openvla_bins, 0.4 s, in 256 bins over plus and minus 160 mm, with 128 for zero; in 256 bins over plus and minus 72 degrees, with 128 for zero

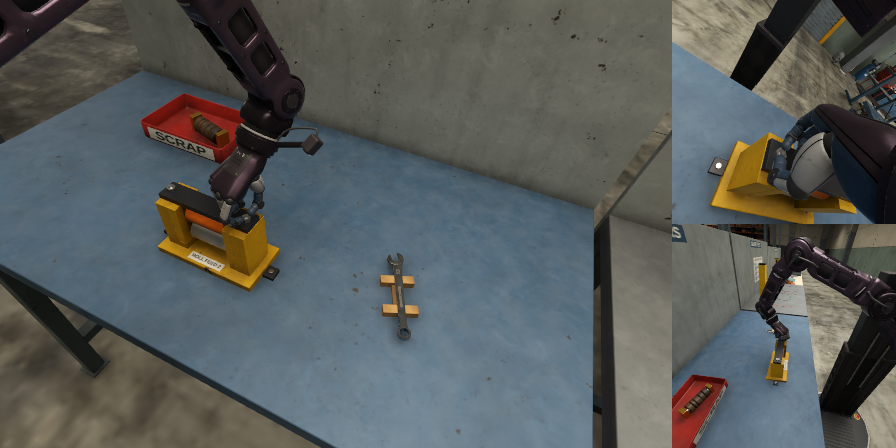R -146 -7 618, -5 69 73, -65 53 -55, 3, tips 15 27 90, 15 49 91, 6 36 55, -8 33 50, -18 33 45. Base. Camera 573, 5 -69 -72

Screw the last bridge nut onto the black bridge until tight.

129 126 129 124 185 188 0 127 128 128 128 128 128 128 129 126 128 129 127 128 129 126 128 128 128
